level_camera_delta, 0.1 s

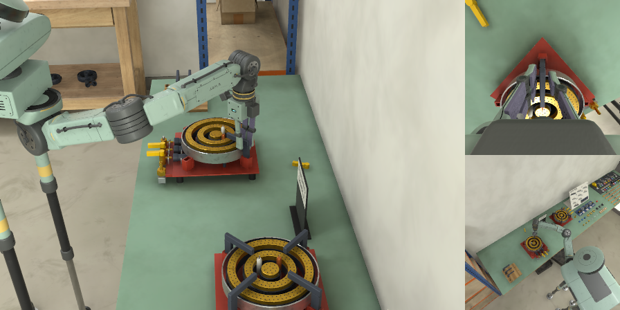R 20 886 1400, -1 100 -1, -67 -1 -74, 22. Base. Camera 1005, -1 56 83, 100 1 0

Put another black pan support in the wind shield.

R500497500500500500500 B500500500
